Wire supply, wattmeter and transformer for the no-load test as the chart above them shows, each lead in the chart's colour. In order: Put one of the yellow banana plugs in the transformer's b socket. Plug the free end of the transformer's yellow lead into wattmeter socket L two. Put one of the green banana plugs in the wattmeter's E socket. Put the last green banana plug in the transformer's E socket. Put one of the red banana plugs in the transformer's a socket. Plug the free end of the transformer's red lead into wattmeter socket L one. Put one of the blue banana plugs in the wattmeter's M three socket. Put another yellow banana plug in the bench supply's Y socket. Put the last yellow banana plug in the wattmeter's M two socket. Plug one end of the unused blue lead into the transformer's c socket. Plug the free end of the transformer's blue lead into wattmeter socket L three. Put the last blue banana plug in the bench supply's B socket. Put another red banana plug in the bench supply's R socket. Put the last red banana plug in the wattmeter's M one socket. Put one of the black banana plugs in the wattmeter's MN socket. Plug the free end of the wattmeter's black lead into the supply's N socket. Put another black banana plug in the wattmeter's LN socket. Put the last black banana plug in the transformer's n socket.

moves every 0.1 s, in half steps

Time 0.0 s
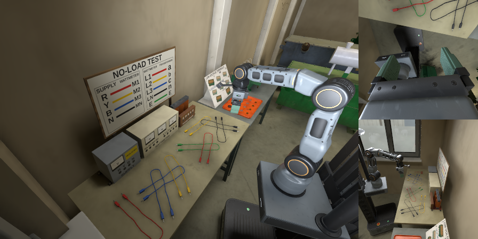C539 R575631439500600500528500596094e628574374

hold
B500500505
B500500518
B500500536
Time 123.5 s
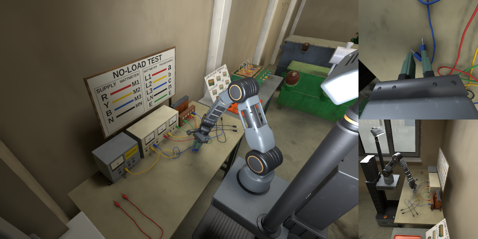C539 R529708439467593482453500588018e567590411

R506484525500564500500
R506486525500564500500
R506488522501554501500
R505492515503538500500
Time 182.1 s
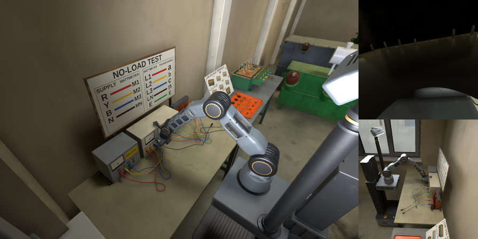C539 R472707444471593522561500579011e539604400

R483502512
R483502512
R485502510
hold
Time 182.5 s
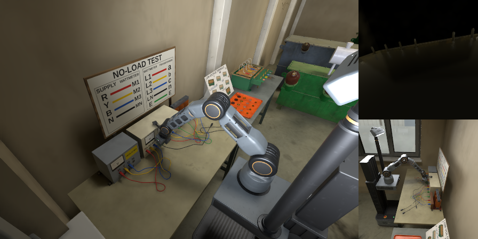C539 R471707444472593522562500579011e539605401

hold
R493500504
R500500497503500503511
R501498496
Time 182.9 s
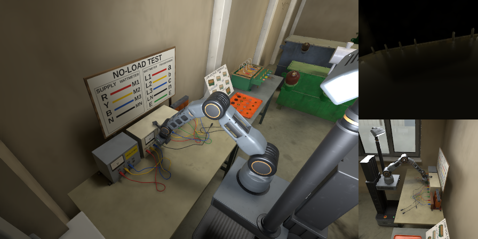C539 R471707444471593523562500579011e539604401

hold
hold
hold
hold
R501498499
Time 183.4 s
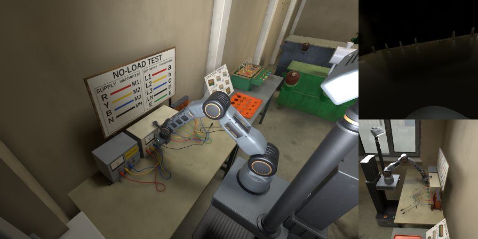C539 R471706444471593523562500579022e539603400

R508478494
R519458488500502500500
R539448490500506500500
R558456503500514500500
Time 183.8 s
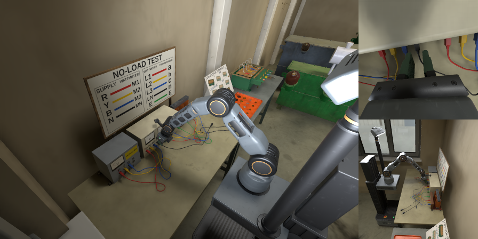C539 R476699442471593524563500578022e544597398

R579474530500526500500
R592492557500538500500
R598500571497542500500
R598502574500544500500
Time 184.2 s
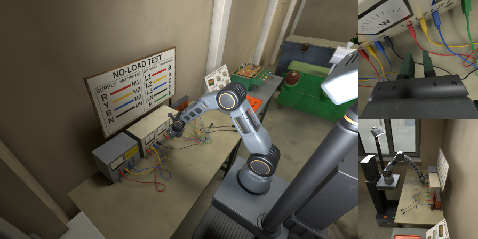C539 R494696452477593530580500560022e553591399

R600504575500546500500
R600504575500546500500
R603504575499544499500
R601504574500544497500
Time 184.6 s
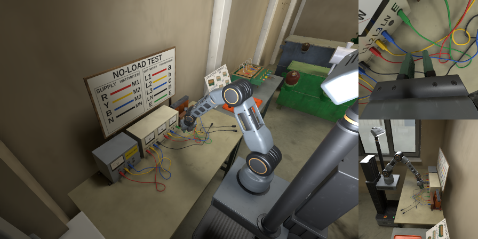C539 R516697468488593535595501531022e560590405

R601504574501544499500
R601504574500546500500
R600504575500546500500
R600504575501544499500
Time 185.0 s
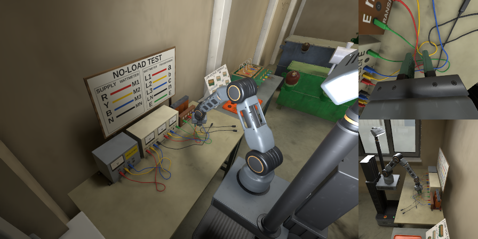C539 R537697483500593537600501498022e567592413

R600506572501544499500
R600508572501544499500
R591516567500540500500
R575524554500534500500
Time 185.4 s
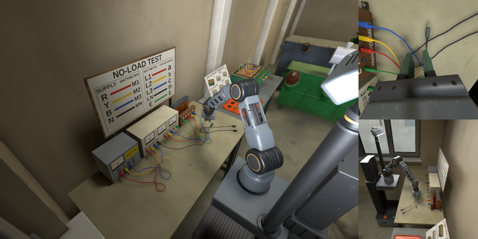C539 R558699498512593535595501467022e573597421

R549526535501522499500
R526526519501512499500
R507516507
R503508503
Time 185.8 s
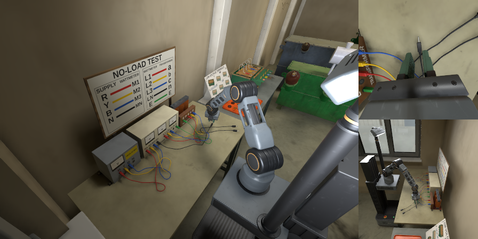C539 R565704503516593534590500457022e575601426

hold
R500502500
hold
hold
R500500500
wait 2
R500502500
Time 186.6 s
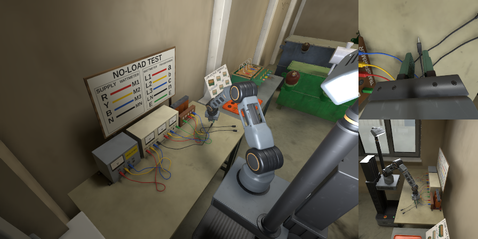C539 R565705503516593534590500457022e575602426

R500506500500502500500
R500510503500504500500
R500512503
R500512500500502500500
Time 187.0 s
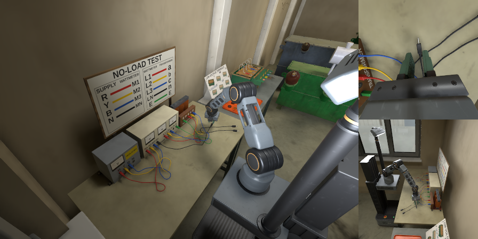C539 R565707503517593534589500455022e575603427

R500510500500504500500
R499510501
R500510503500502500500
R500510500500502500500
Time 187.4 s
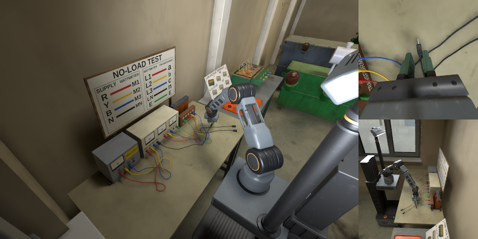C539 R565709504517593533588500453022e574605429

R500510500500502500500
R500510500500502500500
R500510500500502500500
R500512500500502500500
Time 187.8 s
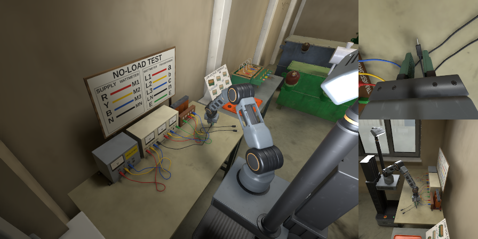C539 R565711504518593533588500452022e574606429

R500512500
R500510503500502500500
R500510503
R500510500500502500500
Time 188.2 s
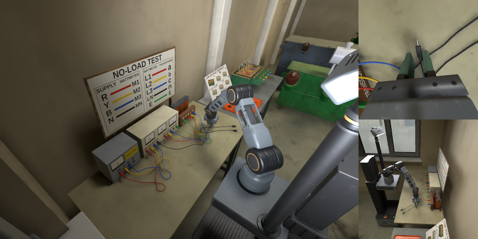C539 R565714504518593533587500451022e573608431

R500510500
R500510500
R500512500
R500512500
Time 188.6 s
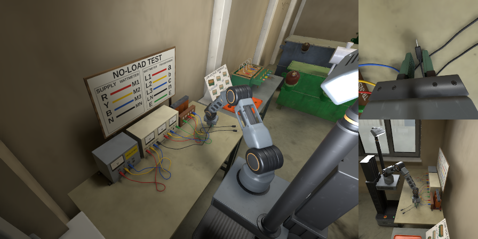C539 R565716504519593533587500450022e573609432

R500510500
R500508500
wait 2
R500502500500500500478
hold
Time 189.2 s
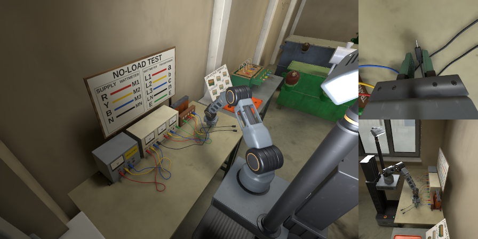C539 R565717504519593533587500450022e573610432

hold
hold
hold
hold
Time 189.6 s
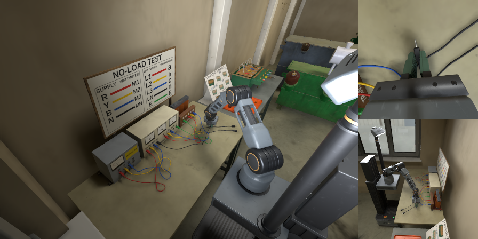C539 R565717504519593533587500450011e573610432

hold
hold
R499476499
R500450494
R506430476500494500500
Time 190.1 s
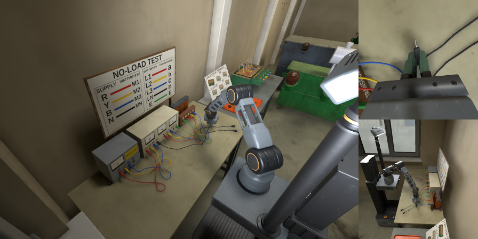C539 R565712503518593533587500450011e574606430

R513430452500488500500
R519452422500478500500
R520478395499472499500
R509494382497468500500
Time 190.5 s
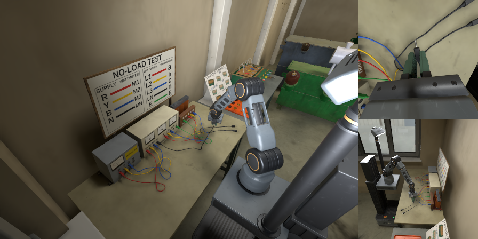C539 R569702488514592536593500464011e578592417

R492498383499466501500
R467500389499466501500
R443500397497466500500
R420500407499468499500
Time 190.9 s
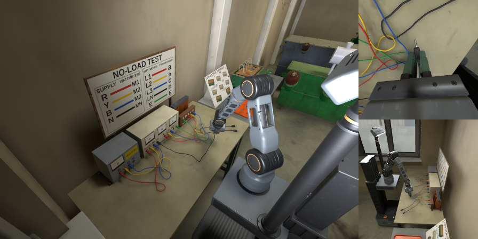C539 R563701465504593537599500488011e577584405

R404500418500470500500
R392500425499470501500
R388498430499470501500
R389500431499470501500
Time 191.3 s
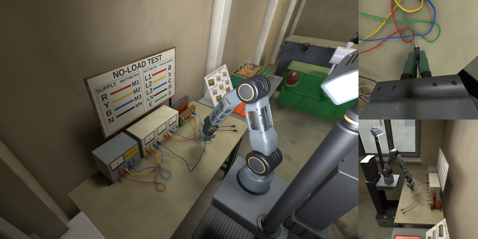C539 R541701449497593538600500510011e570582396

R388498432499470501500
R386498431500470500500
R386498431500472500500
R386498431499472501500
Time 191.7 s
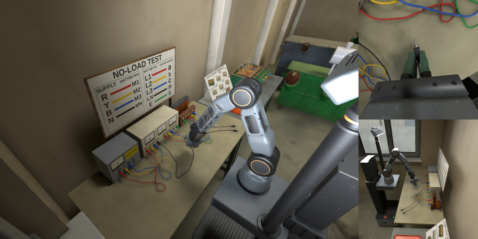C539 R517700434489593536595499530011e561583390

R388498432499470501500
R386496431499470501500
R386496431500470500500
R386498431500470500500
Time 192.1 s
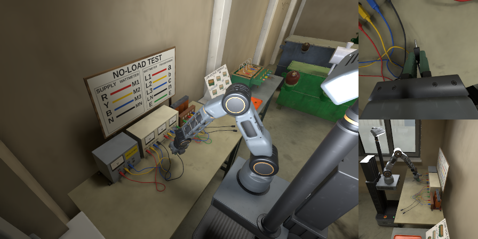C539 R494699419482593533587499550011e551587384

R386498431499470501500
R386496431500472503500
R386496431500472503500
R386500434500470500500
